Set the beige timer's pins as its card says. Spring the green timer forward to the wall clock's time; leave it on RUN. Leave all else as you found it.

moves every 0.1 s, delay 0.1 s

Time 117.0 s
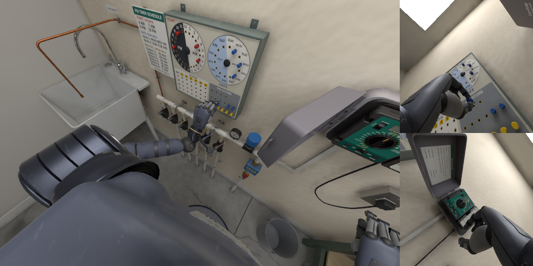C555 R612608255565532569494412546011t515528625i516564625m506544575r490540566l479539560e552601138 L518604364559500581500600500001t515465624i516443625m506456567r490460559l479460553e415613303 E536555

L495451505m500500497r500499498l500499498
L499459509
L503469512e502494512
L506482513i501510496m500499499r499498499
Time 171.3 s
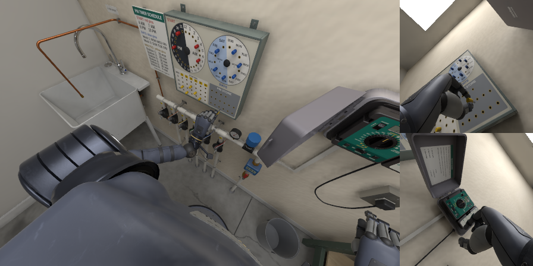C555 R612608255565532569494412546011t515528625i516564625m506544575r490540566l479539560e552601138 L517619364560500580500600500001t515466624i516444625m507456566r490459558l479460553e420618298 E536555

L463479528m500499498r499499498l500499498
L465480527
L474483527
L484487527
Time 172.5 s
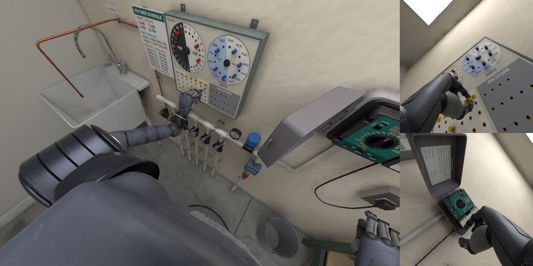C555 R612608255565532569494412546011t515528625i516564625m506544575r490540566l479539560e551601138 L500607385559500580500600500002t515466624i516444625m507455563r490458556l478459551e408604308 E536555

L502500504
L504500506
L507500509
L509500511
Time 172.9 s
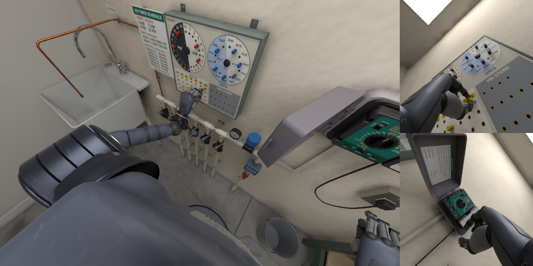C555 R612608255565532569494412546011t515528625i516564625m506544575r490540566l479539560e552601138 L501607388559500580500600501002t515466624i516444625m507455563r490458556l478459551e410605309 E536555

L507500510
L504500506t502492498i501508498m500500499r500499500
L502500503t500497499i500503499m500500499r500499500
Lt500501500i500499500m500500501r500501500
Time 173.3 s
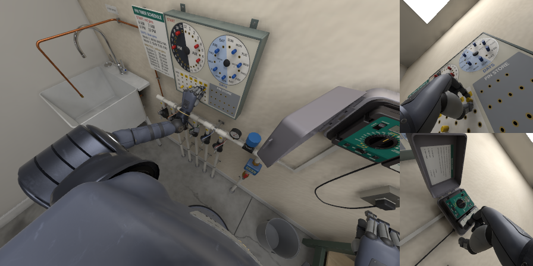C555 R612608255565532569495412546011t515528625i516564625m506544575r490540566l479539560e551601138 L503607390559499580500600501002t515466624i516443626m507455563r490457556l478459551e413606311 E536555

L501500502t500503500i500498499m500500501r500501500
Lt500504500i500497500
Lt500504500i500496500
hold
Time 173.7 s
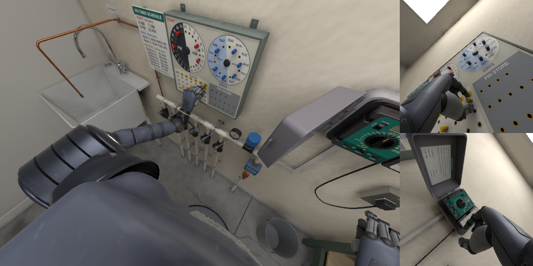C555 R612608255565532569495412546011t515528625i516564625m506544575r490540566l479539560e551601138 L503607391559500580500600500006t515470624i516441625m507455564r490458556l478459551e413606311 E536555

Lt501500500i499497500
L500500498t500499500
L494500491
L487501482i500498500m500501503r500501502l500500502
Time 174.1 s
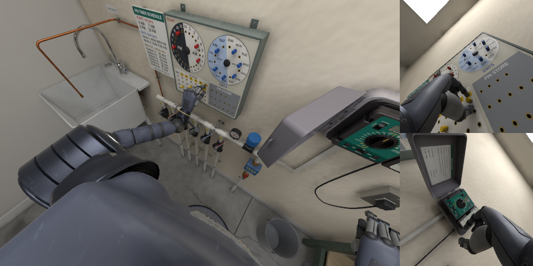C555 R612608255565532569495412546011t515528625i516564625m506544575r490540566l479539560e551601138 L503607390559500580500600500009t515471624i515438625m507455564r490458556l478459551e413606311 E536555

L484506476m500501505r500501506l500501503
L484512472t500504500i500495500m500500505r500501505l501502506
L486523469t500513500i500487500m500500504l500501504
L489531467t500516500i500485500m500499503r500500502l500500503
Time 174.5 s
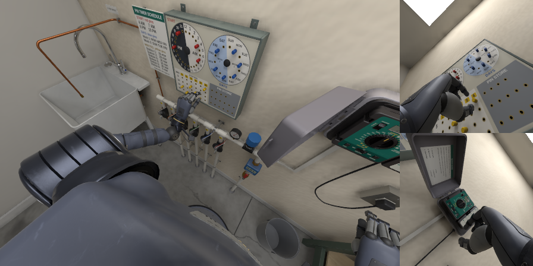C555 R612608255565532569494412546011t515528625i516564625m506544575r490540566l479539560e552601138 L497611379559500580500600500013t515473624i515433625m507456569r490459561l478460556e406604305 E536555

L490534466m500500502r500500502l500500502e497506485
L490533467m500501504r500500502
L491530471r500500502l501500501
L493525476r500500502l501500501
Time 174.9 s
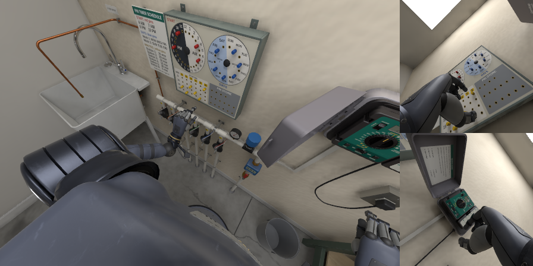C555 R612608255565532569494412546011t515528625i516564625m506544575r490540566l479539560e552601138 L492627363559500580500600501033t515487624i515420625m507457574r490460564l478460558e404608296 E536555

L495517484r500500502
L497510490l500501501
L499505496
L500502499
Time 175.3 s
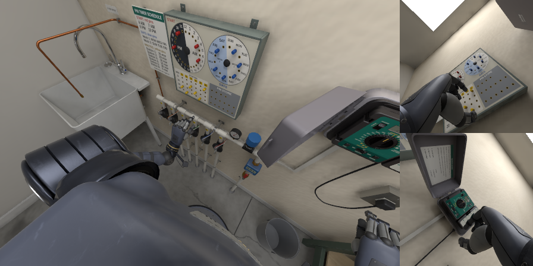C555 R612608255565532569494412546011t515528625i516564625m506544575r490540566l479539560e551601138 L490632358559500580500600501034t515487624i515420625m507457574r490460566l479461559e405609294 E536555

hold
hold
E493497
E473490
E443479
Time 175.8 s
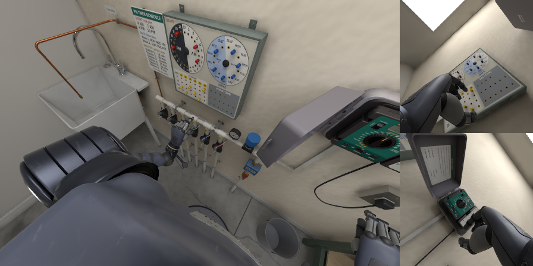C555 R611608258562532571493412546011t515528625i516564625m506544575r490540566l479539560e555601140 L486633357557500582500600500034t515487624i515420625m507457574r490460566l478461559e403610290 E534554

E410467
E381456
E361449
E351445
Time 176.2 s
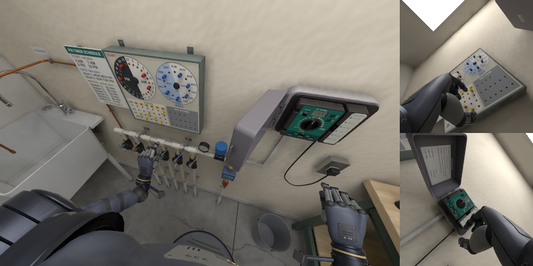C545 R588611302525532591473412538011t515528625i516564625m506544575r490540566l479539560e590604171 L432636336515500599500600500034t515487624i515420625m507457574r490460566l478461559e387613239 E508545

E353446
E367451
L500500500500500499500 E391460
E424472
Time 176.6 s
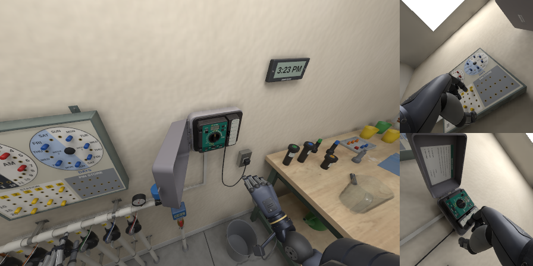C533 R532616337469532589456412517011t515528625i516564625m506544575r490540566l479539560e607609229 L384641277456500590500600500034t515487624i515420625m507457574r490460566l478461559e401618172 E474532

hold
hold
hold
hold
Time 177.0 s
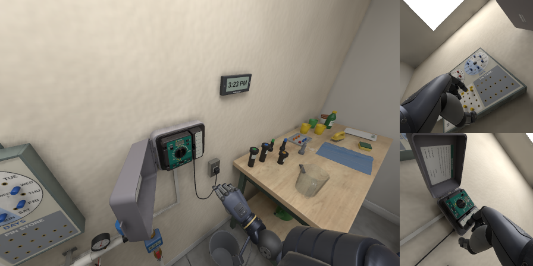C530 R516617340457532584454412510011t515528625i516564625m506544575r490540566l479539560e606610244 L378642260444500583500600500034t515487624i515420625m507457574r490460566l478461559e410619158 E465529

hold
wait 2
R497497502
R492493505
R486488510
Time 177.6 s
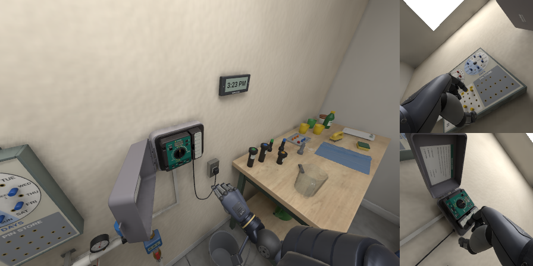C529 R514616341456532584454412510011t515528625i516564625m506544575r490540566l479539560e604612245 L378642260444500583500600500034t515487624i515420625m507457574r490460566l478461559e410619158 E465529

R480483514
R474479519500501500500
R471478524
R473484525
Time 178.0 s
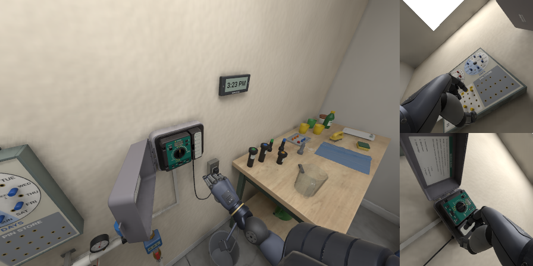C529 R505609348457532585455412511011t515528625i516564625m506544575r490540566l479539560e593623247 L378642260444500583500600500034t515487624i515420625m507457574r490460566l478461559e410619158 E465529

R479492524
R486497519
R492499512 L501499500
R497499505
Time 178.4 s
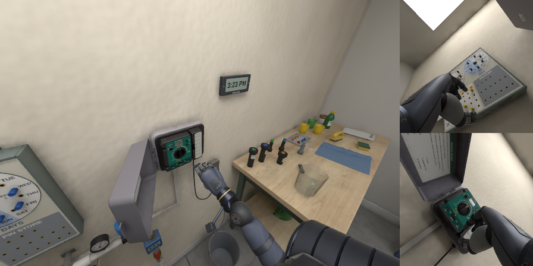C529 R496606358457532584454412511011t515528625i516564625m506544575r490540566l479539560e575635256 L378642260444500583500600500034t515487624i515420625m507457574r490460566l478461559e411619158 E465529

hold
hold
hold
R497500501
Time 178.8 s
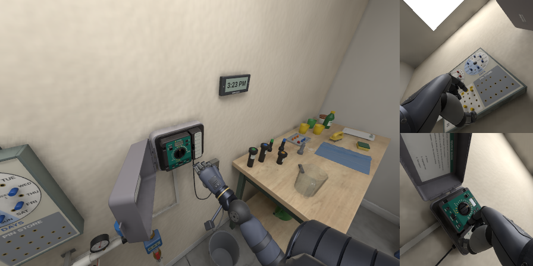C529 R496605358457532584454412511011t515528625i516564625m506544575r490540566l479539560e575636256 L378642260444500583500600500034t515487624i515420625m507457574r490460566l478461559e411619158 E465529

R493500502
R487499504
R483498506
R482499509
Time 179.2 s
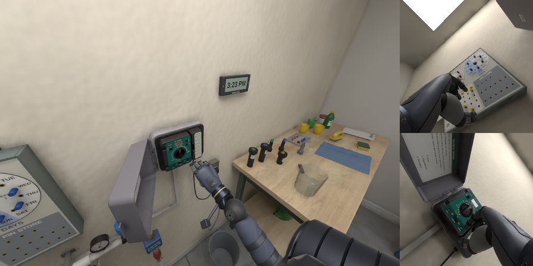C529 R491605360457532584455412511011t515528625i516564625m506544575r490540566l479539560e568638258 L378642260444500583500600500034t515487624i515420625m507457574r490460566l478461559e411619158 E465529

R483499511
R488499509
R494500506
R495500501
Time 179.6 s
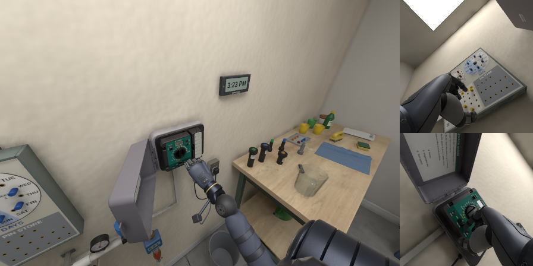C529 R485605363457532584454412511011t515528625i516564625m506544575r490540566l479539560e561640262 L378642260444500583500600500034t515487624i515420625m507457574r490460566l478461559e411619158 E465529

R494500497
R493499495
R492500495
R493500496i500502501
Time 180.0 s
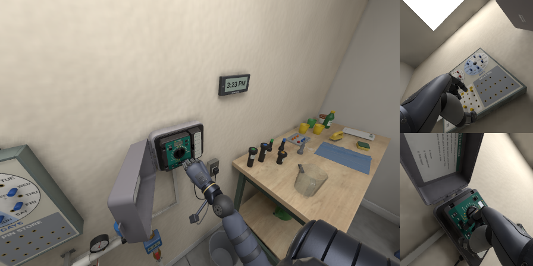C529 R483604362458532585455411511010t515528625i515562625m506544575r490540566l479539560e558641261 L378642260444500583500600500034t515487624i515420625m507457574r490460566l478461559e410619158 E465529

R495500498500500499500
hold
Ri499503501
Ri499504501
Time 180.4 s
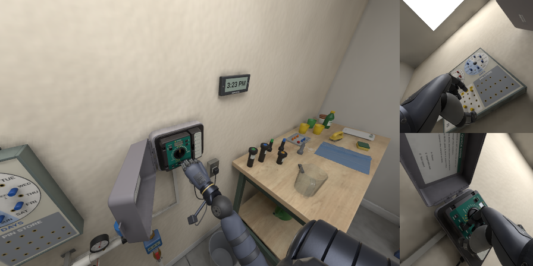C529 R482604362458532585454412511010t515528625i515562625m506544575r490540566l479539560e557641260 L378642260444500583500600500034t515487624i515420625m507457574r490460566l478461559e410619158 E465529

R501501500
R504500500i499505501
R507499496
R508497492i500500499
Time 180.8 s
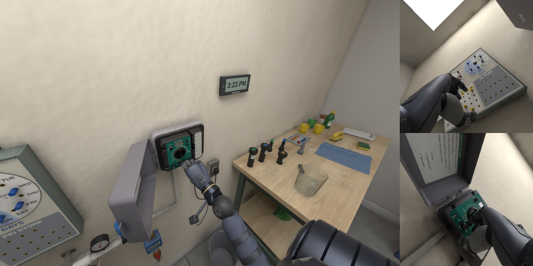C529 R484604362458532585454412511012t515528625i515566626m506544575r490540566l479539560e559641260 L378642260444500583500600500034t515487624i515420625m507457574r490460566l478461559e411619158 E465529

R511487492i500498499
R512475495e492501498
R512463500
R510456505e486503525
